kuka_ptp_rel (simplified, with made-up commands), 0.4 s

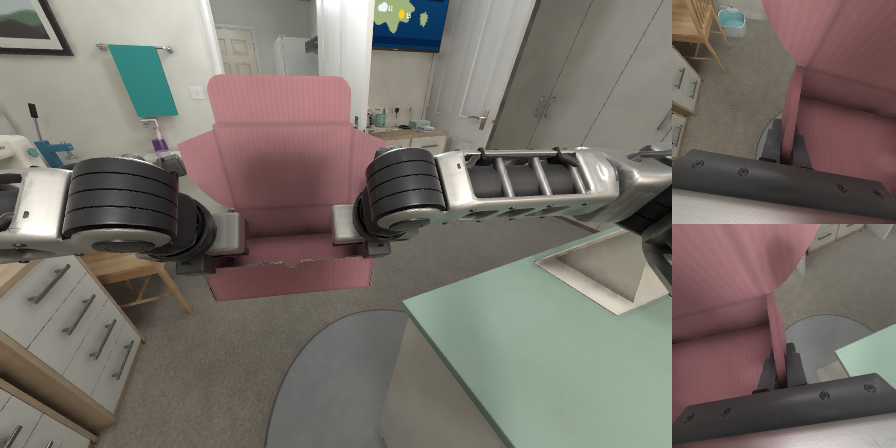R joints 100 37 -88 128 60 -92 90, 448 -98 223, 67 0 -74, 0 -100 -1, 9. L joints 101 44 -88 131 61 -90 87, 445 127 222, 67 0 -75, 0 -100 0, 9. Torso joints 365. Base. Head -8 32. Camera 129 -12 460, 84 -12 -53, -14 -99 0

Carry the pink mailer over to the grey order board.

R: PTP_REL {A1 0.02, A2 0.06, A3 0.03, A4 0.04, A5 0.05, A6 -0.01, A7 -0.03}
R: GRIP(0.0)
L: PTP_REL {A1 0.00, A2 -0.15, A3 0.02, A4 -0.18, A5 0.02, A6 0.00, A7 -0.04}
L: GRIP(0.1)
SET_base({forward 0.0, left 0.0, turn_left 11.67})
